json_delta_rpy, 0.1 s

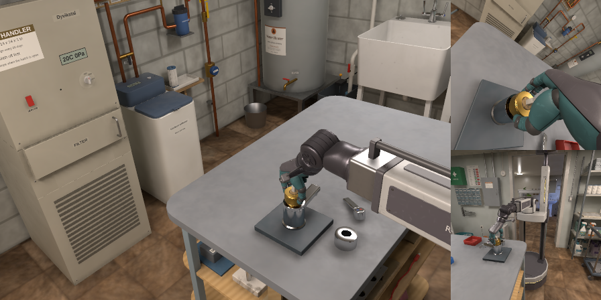R 681 -12 1002, -3 -8 -100, 97 -22 -1, 43, tips 16 18 122, 24 77 123, 5 77 123, -8 28 66, -17 30 57. Camera 75 590 1678, 71 -47 -53, -59 -80 -9

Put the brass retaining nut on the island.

{"arm": {"position": {"x": 0.0, "y": -0.1, "z": 0.6}, "rotation": {"roll": 0.0, "pitch": 0.1, "yaw": 11.9}, "grip": 0.31, "little": {"little_x": -0.4, "little_y": 1.0, "little_z": -0.6}}}
